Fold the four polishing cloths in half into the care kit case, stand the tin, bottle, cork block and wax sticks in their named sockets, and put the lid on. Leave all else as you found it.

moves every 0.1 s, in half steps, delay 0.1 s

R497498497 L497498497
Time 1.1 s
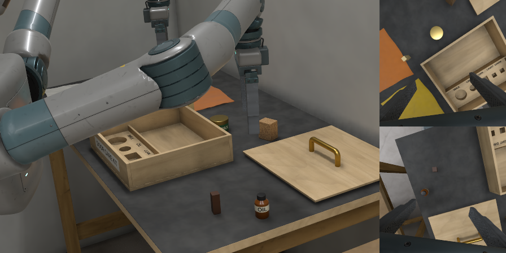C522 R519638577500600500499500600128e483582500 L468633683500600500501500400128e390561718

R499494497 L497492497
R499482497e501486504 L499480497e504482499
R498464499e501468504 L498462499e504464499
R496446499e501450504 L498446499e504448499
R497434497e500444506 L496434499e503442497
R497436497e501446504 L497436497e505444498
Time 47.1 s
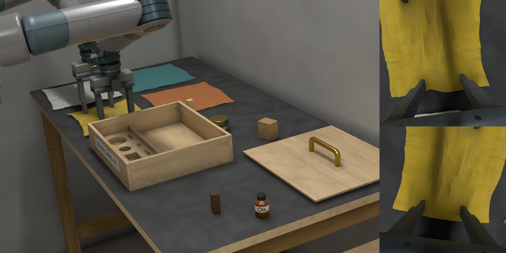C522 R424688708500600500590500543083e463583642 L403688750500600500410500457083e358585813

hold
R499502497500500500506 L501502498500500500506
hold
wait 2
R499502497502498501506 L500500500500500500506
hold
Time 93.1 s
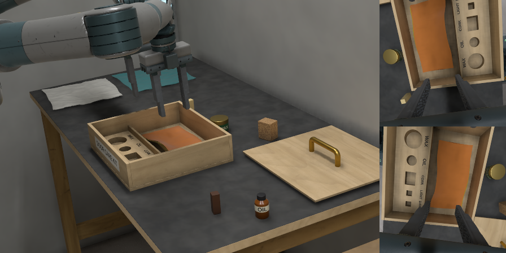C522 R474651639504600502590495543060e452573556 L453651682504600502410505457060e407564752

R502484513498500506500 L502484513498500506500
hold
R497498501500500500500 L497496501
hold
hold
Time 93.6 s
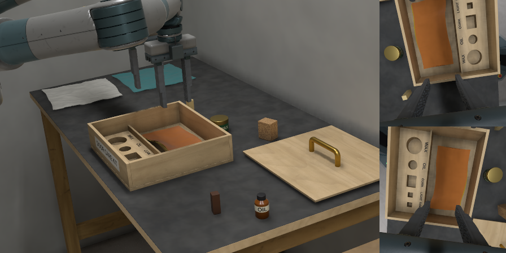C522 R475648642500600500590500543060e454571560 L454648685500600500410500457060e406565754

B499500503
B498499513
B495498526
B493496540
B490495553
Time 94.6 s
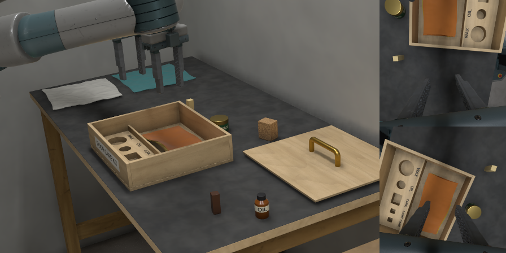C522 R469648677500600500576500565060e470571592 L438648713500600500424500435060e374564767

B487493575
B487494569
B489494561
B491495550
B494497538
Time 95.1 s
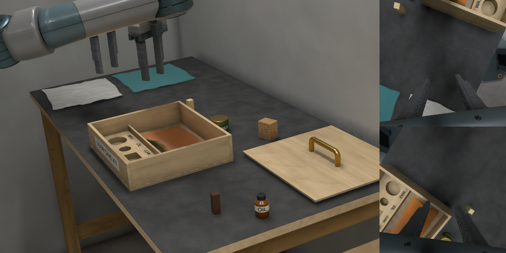C522 R455648708500600500557500582060e477571627 L416648735500600500443500418060e340565771

B496498524
R498498499
hold
hold
hold
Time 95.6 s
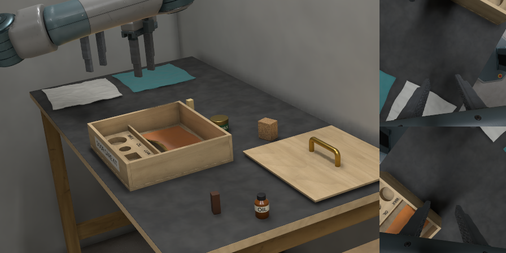C522 R449648717500600500550500586060e478571637 L408648741500600500450500414060e330565771

hold
R493498502 L495498502
R485498512500504500500 L490500516500504500500
R475500523500508500500 L482500534500508500500
R461502537500512500500 L472502554500512500500
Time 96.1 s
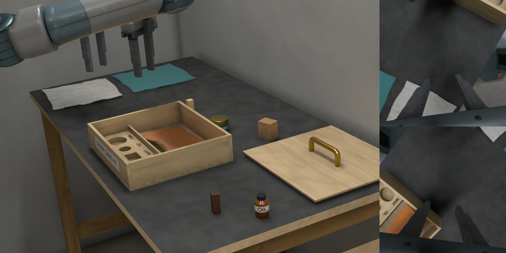C522 R449648717500600500551500586060e478571638 L408648741500600500449500414060e329565771

R452502546500516500500 L468502567500516500500
R445502553500518500500 L462504576500518500500
R439504557500520500500 L460504581501520498500e450514533
R436506560500520500500 L458504587501520498500e448514532
R433506563501522498500e470488591 L457506591500522500500e449514531
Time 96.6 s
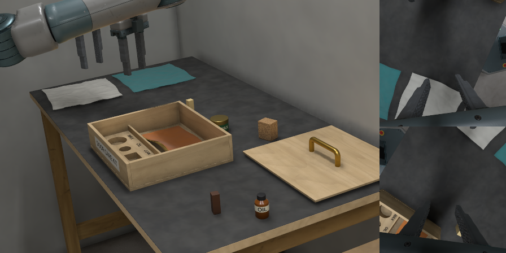C522 R439649727500600500561500580060e475570651 L402649756500600500439500420060e320567777

R432504565501522498500e468488590 L456506595500522500500e449518529
R432504565501522498500e464492589 L456508593500522500500e452520527
R433506563502522501500e463498585 L458508589500520500500e453520524
R435510562502520501500 L459510585500520500500
R438512561502520501500 L460512581500520500500
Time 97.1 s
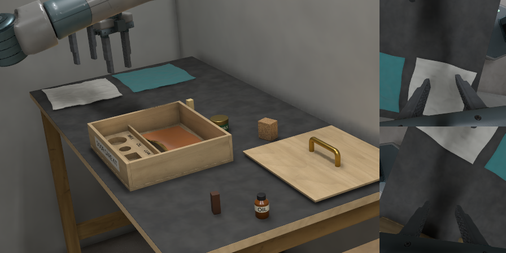C522 R425651741501600499573500569060e468568670 L393651775500600499427500431060e309570784

R436518560500520500500 L463516580503520499500
R433524563500522500500 L462524582503520499500
R430530564500522500500 L462530584503522499500
R430534566502522501500 L462536584500522500500e479532512
R430538566502522501500 L462540584500522500500e480532510
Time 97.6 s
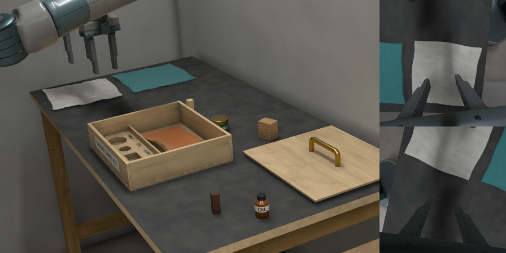C522 R411655755500600499583500556060e459569687 L385655794500600500418500443060e300576788

R433540563503520499500 L463542580500520500500
R436542560503520499500e437526575 L464540576502520501500
R442538556502518501500e443528565 L467538569502518501500
R446536549502516501500e446526557 L472534562502518501500
R456530540502514501500 L477530551503514499500
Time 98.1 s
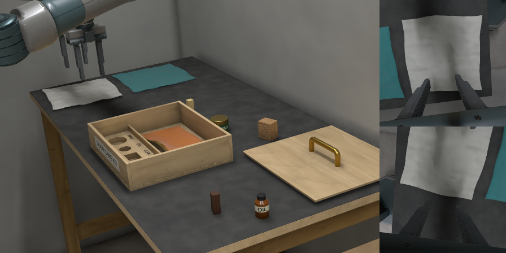C522 R397664769501600499590500543060e446574703 L377664811500600499410499457060e295582790

R466522530502512501500 L482524538501510498500
R481512519 L489512524501506498500
hold
hold
R499498497 L499496497502500501500
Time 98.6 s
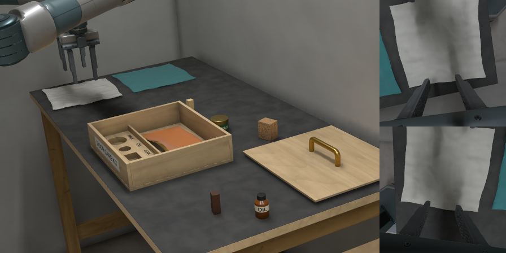C522 R390669775500600500593500535060e440578709 L373669820501600499407500464060e294586790

hold
R499500497 L499500497
R499510497 L499510497
R498522495 L498522495
R496536494 L496534494
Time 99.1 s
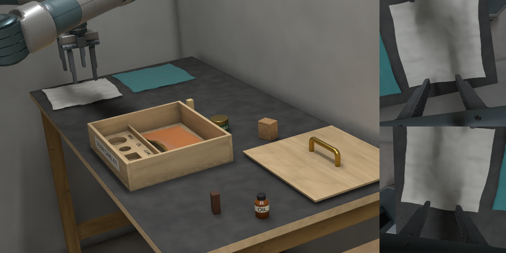C522 R390669775500600500593500536060e440578709 L373670819500600500407500464060e294586790

R496544494 L496544494
R494548494 L496548494
R496550494 L496550494e511528498
R495546496 L495546496
R497542497 L495540496
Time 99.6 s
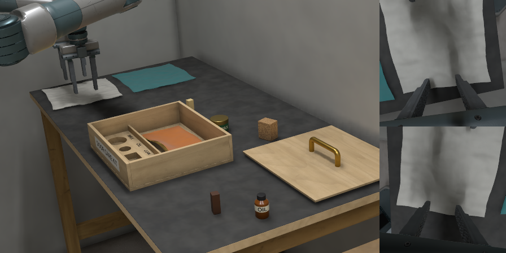C522 R389679774500600500593500536060e439584710 L373679819500600500407500464060e294592790

R497534497 L497534497
R499528496 L499528497
R501522498 L501520498
R501514498 L501514496
R501508498 L499508496
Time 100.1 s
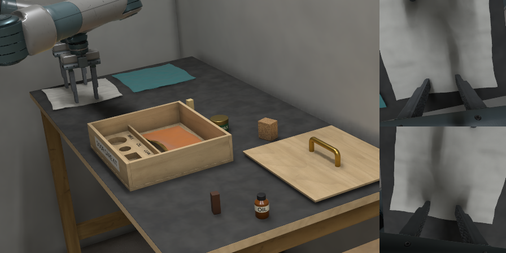C522 R389687774500600500593500536060e438589711 L372687819500600500407500464060e295596790

hold
hold
R499500497500500500495 L499502496500500500495
hold
hold
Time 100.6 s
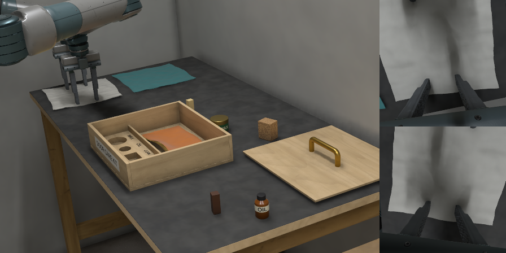C522 R389688774500600500593500536055e438589711 L372688819500600500407500464056e295596790

hold
R501500498500500500497 L499502497500500500496
hold
R501500498500500500496 L499502497500500500496
hold
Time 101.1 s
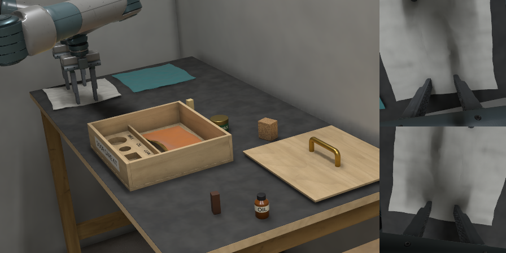C522 R389688774500600500593500536049e438589711 L372688819500600500407500464049e295596790

R499500497500500500497 L501502498498500499497
hold
hold
hold
R501500498500500500496 L499502497500500500495
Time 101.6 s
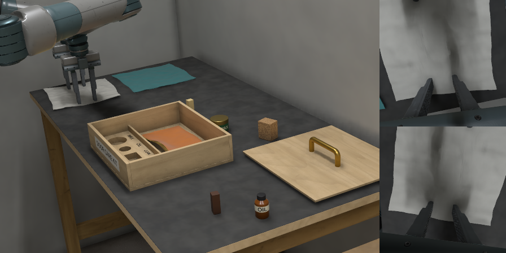C522 R389688774500600500593500536046e438589712 L372688819500600499407500464046e295597790

hold
R501500498500500500496 L499502496500500500497
hold
R499500497500500500496 L499502497500500500495
hold
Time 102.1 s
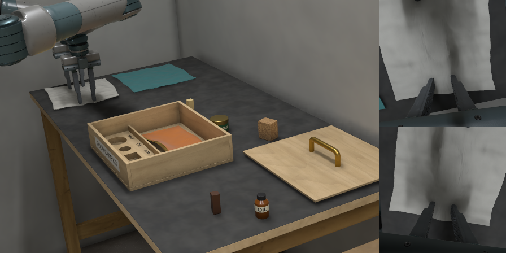C522 R389688774500600500593500536035e438589712 L372688819500600500407500464035e295597790

R499500497500500500497 L499502497500500500497
hold
R501500498500500500496 L499502497500500500495
hold
R501500498500500500496 L499502497500500500497
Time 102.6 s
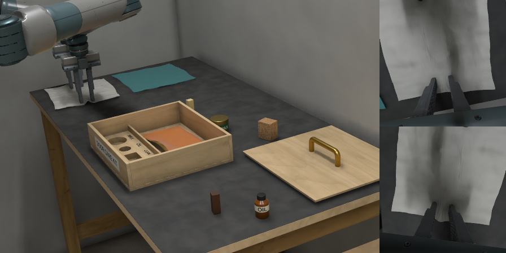C522 R389688774500600500593500536029e438589712 L372688819501600500407500464028e295597790

hold
R499500497500500500496 L499502497500500500495
hold
R499502497500500500496 L497502497499500502496
hold
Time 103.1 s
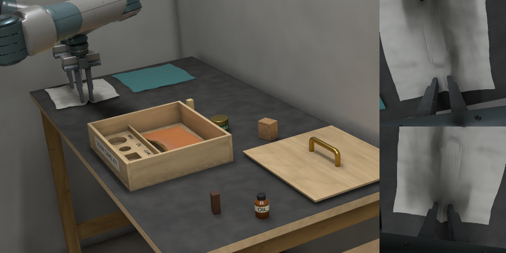C522 R389688774500600500593500536018e438589712 L372688819501600500407500464018e295597790

hold
hold
R499502497500500500497 L499502497500500500496
hold
R499502496500500500495 L498502499500500500496
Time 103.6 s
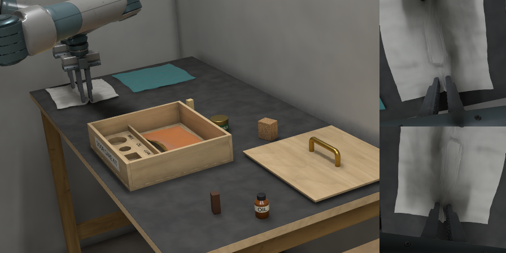C522 R389688774501600500594499535015e438589712 L372687818500600499407500464015e295597790

hold
R499502496499500502497 L498502499502500501497
hold
R499500497498500499503
hold
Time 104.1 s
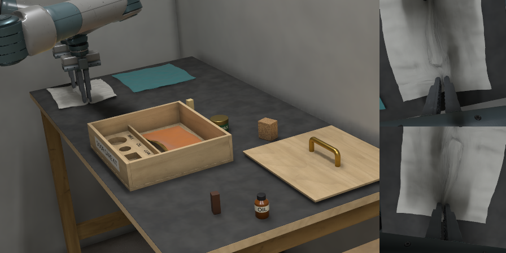C522 R389688774500600500593500535006e438590711 L372687818500600500407500464008e295597790

hold
hold
R501500498500500500497 L498502499500500500497
hold
hold
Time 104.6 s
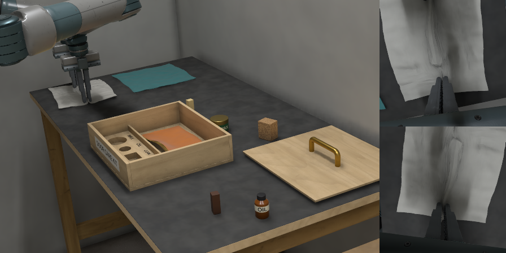C522 R389688774501600500593499536003e438589712 L372687818500600500407500464003e295597790

R501500498500500500504 L498502499500500500504
R501500498500500500495 L498502499500500500495
hold
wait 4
R499490497 L499492497
R499480497 L499480497
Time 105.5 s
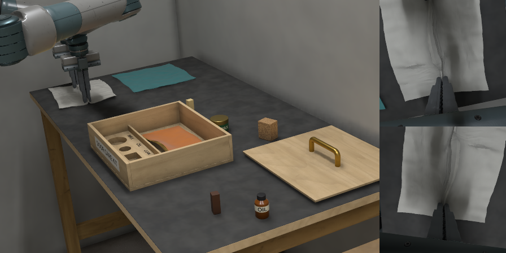C522 R389688774501600500593500535002e438589712 L372688818500600499407500464002e295597790

R499464497 L499466497
R501454498 L499454497
R501448498 L499448497
R501446498e499488502 L499444497e504470499
R499444497e502466494 L501442498
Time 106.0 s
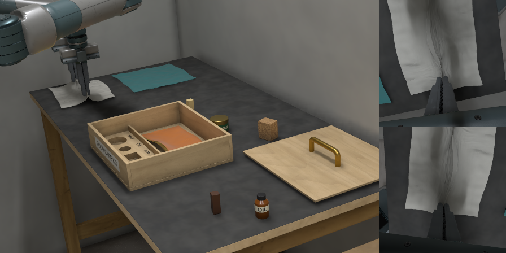C522 R389680774501600500593499535002e439585711 L372680819500600499407500464002e293593790

R499442496 L499440497
R501436498 L501436498
R501430498 L499430496
R503424497 L501424496
R504422495500498500500 L502420494e510456495
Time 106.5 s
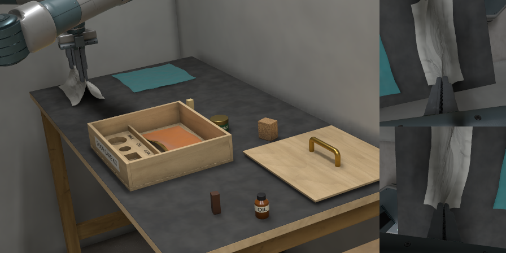C522 R389667774501600500594499535002e439577709 L372667819500600499407500464002e292586791

R505420493 L505418493
R507420492 L505420491500498500500
R509426493500498500500 L505426491
R512434491 L506434489500496500500
R520444486500494500500 L511444481501494503500
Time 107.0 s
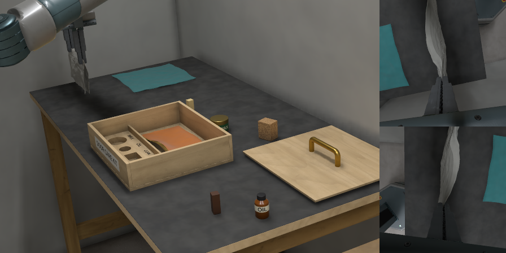C522 R391650773500600500593500537002e440568706 L373650818501600499407500463002e292576790

R536450477500490500500 L521450471501490503500
R558456463499484502500 L536454453500486500500
R578458454499480502500e552482442 L549458439500480500500e542474483
R595464442500476500500 L559462423500476500500e552474480
R602468439500474500500 L566466417500474500500e559474477
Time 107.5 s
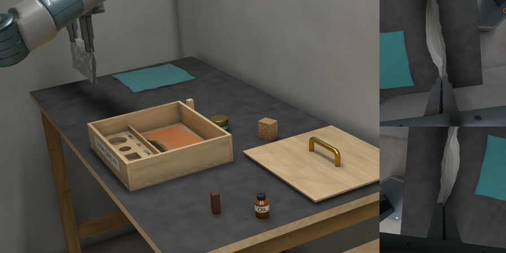C522 R401640767500600500589500546002e447563698 L380640810500600500411500454002e296570788

R603474437498474499500 L564476415500474500500e560482475
R598482439498476499500 L562482416500474500500
R588490442498476499500 L556490420500476500500
R583494445501478498500 L553494421498478499500
R580498443501478498500 L554498420498478499500
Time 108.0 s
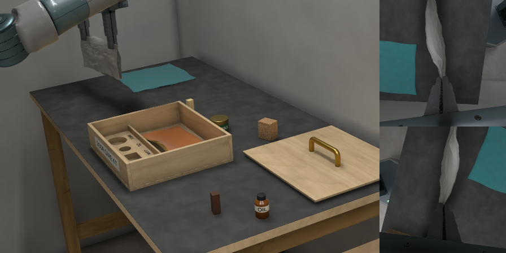C522 R423636755500600500579500561002e461562681 L394636792500600500421500438002e308565783

R580498442500478500500 L555500416498478499500e559494470
R581500440498476499500 L556500414500476500500
R583500438498476499500 L557498412500476500500
R581500440498476499500 L554498413500476500500
R578498443500478500500e526514433 L554498415501478498500
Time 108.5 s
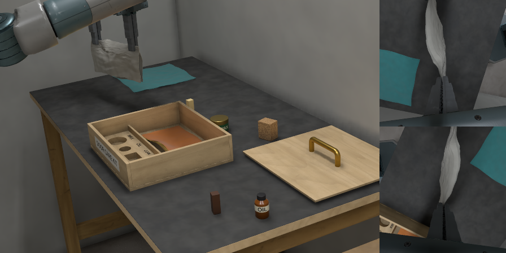C522 R441636742500600500567500574002e470565664 L407636774500600500433499426002e320563776

R573498445500480500500e521508435 L550500418501480498500
R567498448501480498500e518508438 L546500423501480498500
R559498453499482497500 L542500430498482499500
R553498457499484497500 L537498437498484499500e548498462
R544500465498486499500 L530498447500486500500
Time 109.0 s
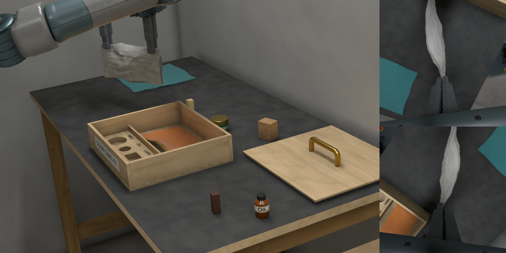C522 R457636731500600500555500583002e475567649 L418636757500600500445500417002e332563768

R535498472500490500500 L523498459501490498500
R521498482 L511498474
R507498492501496498500
L497498497500498500500
R496498501
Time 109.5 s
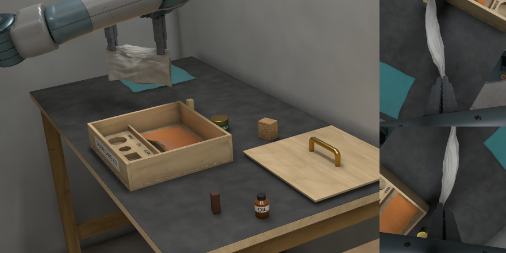C522 R463637727500600500550500586002e477569643 L422636751501600500449500414002e337562764

hold
hold
B501500496
B503501487
L498498499 B505502473
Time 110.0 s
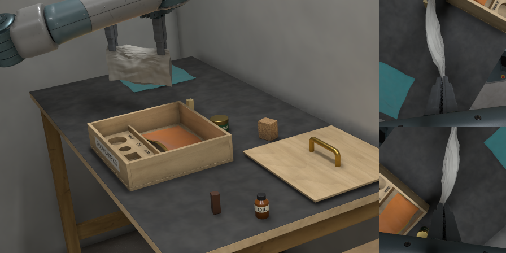C522 R464636726501600500550500586002e477569642 L423636750500600500449500414002e338562763

B508503459
B511503446
B513503436
B514504428
B515504424
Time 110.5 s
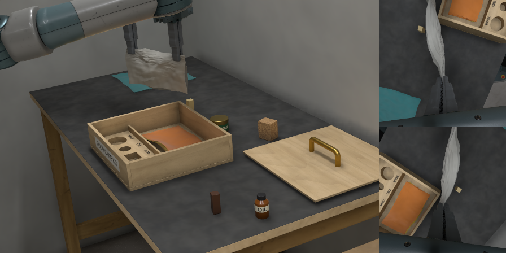C522 R478637703500600500565500576002e476569621 L442637734500600500435500424002e358562762

B516504421
B515504422
B515504425
B513504431
R496496501500502500500 B512503439
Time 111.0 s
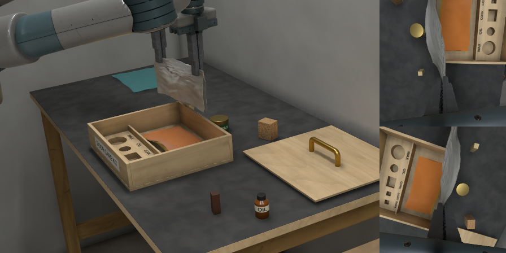C522 R491637663500600500583500556002e467569585 L465637703500600500417500444002e392562753

B509503450
B508502463
B505501477
B502500490
hold
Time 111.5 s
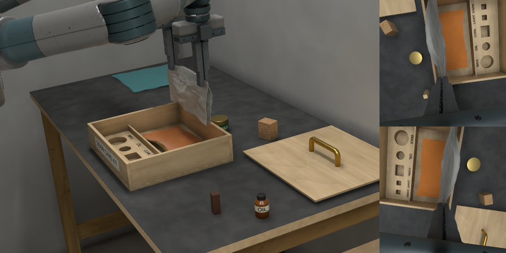C522 R494637642500600500590500543002e458569565 L474637685500600500410500457002e411562743

hold
hold
hold
hold
hold
